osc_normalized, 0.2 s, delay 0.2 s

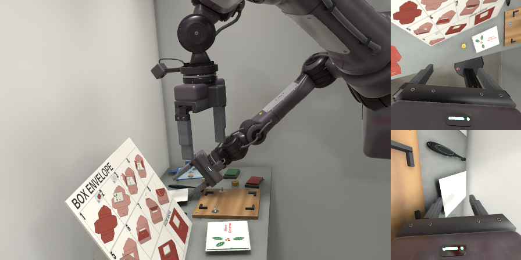R 700 -80 50, 70 44 -55, 47 30 83, 66. L 383 268 311, 0 0 -100, 0 -100 0, 110. Base. Camera -6 877 511, 54 -81 -23, -84 -54 -8

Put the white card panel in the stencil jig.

[0.001, 0.003, 0.006, 0.025, -0.038, -0.001, -0.20, 0.002, 0.003, -0.001, 0.000, 0.000, 0.000, -1.00, 0.000, 0.000, 0.000]
